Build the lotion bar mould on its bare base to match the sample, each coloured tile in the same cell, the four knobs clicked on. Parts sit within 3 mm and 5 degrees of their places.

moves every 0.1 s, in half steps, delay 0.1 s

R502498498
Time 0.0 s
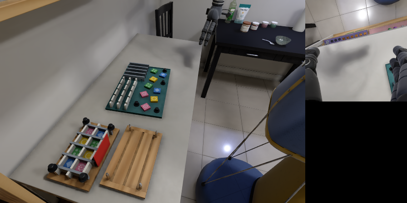C545 R591604501500600500445500417152t500408677i515590678m485590678e684458509

B500501502
B498503507
R499496496 B497505514
B496508520
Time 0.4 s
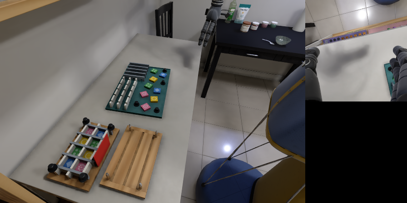C545 R588605498500600500447500415152t500408677i515590678m485590678e680458508

B494511527
B492514534
B490516541
B489518546
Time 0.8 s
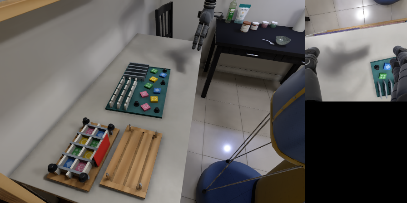C545 R574605486500600500454500411152t500408677i515590678m485590678e668458504

B488521552
B487523557
B485525563
B484526566
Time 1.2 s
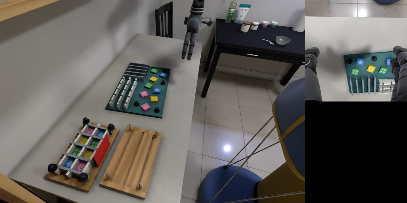C545 R552605458500600500470500405152t500408677i515590678m485590678e643458493

R502496496 B483527570
B482529574
B481530577
B481530578
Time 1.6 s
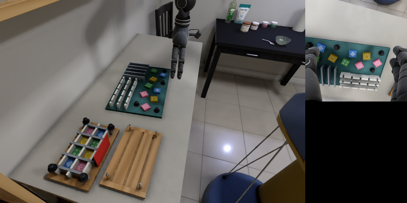C545 R529605416501600500491500400152t500408677i515590678m485590678e611458470

B481532580
B480533583
B480532583
B480532582
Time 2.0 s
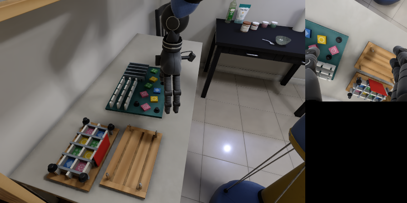C545 R515604357501600500520500402152t500408677i515590678m485590678e576457428

B480531580
B480531580
B481531578
B481530577
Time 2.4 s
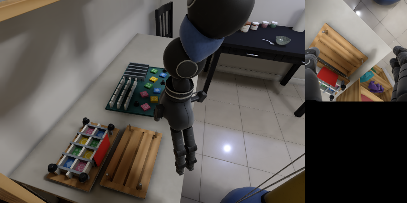C545 R516604311500600500541500409152t500408677i515590678m485590678e562458398

B482528573
B483528570
B484526566
B485524560
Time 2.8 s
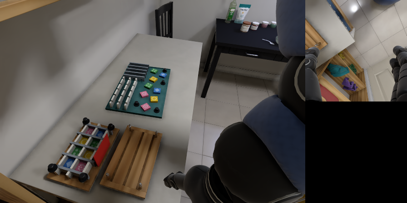C545 R528604264500600501560500420152t500408677i515590678m485590678e552458358

B487522556
B488520551
B489518545
B491516539
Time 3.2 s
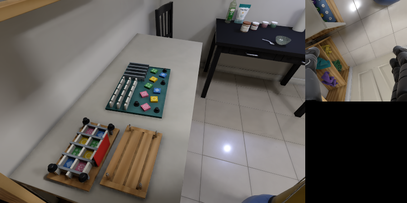C545 R543605232500600501572500431152t500408677i515590678m485590678e551458327

B493513533
B494510526
B495507519
B497505512
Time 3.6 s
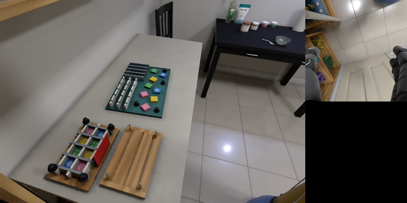C545 R553604214500600501579500438152t500408677i515590678m485590678e553458309

B499503506
hold
hold
hold
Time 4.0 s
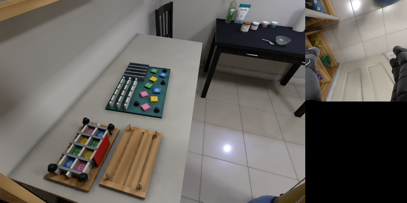C545 R555605212500600500580500440152t500408677i515590678m485590678e554458305

hold
hold
E490499
E470497
E442494
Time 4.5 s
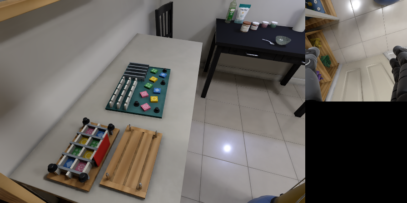C545 R556604212500600500580500440152t500408677i515590678m485590678e554458305

E413490
E386487
E363485
E348483
